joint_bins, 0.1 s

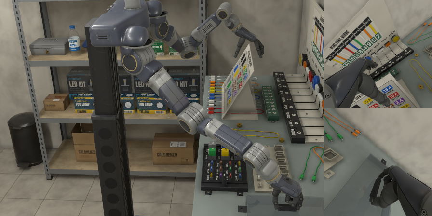R joints 25 51 31 34 6 -56 -54, 619 -485 53, 0 0 -100, 100 2 0, 36, tips 15 12 124, 15 81 125, 6 44 63, -10 42 56, -22 41 51. L joints 56 58 -49 105 46 -98 19, 510 301 323, 0 0 -100, -100 0 0, 96, tips 15 12 123, 21 -106 124, 4 -106 125, -13 -107 122, -28 -104 102. Torso joints 730. Base. Camera 406 -1758 1035, -14 89 -43, 99 13 -5

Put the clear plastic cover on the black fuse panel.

127 128 128 131 128 126 129 54 128 128 128 128 128 128 128 128 128 128 128 128 128 128 128 128 128 128 128 128 128 128 255 128 128 128 128 128 128 128 128 128 128 128 128 128 128 128 128 128 128 128
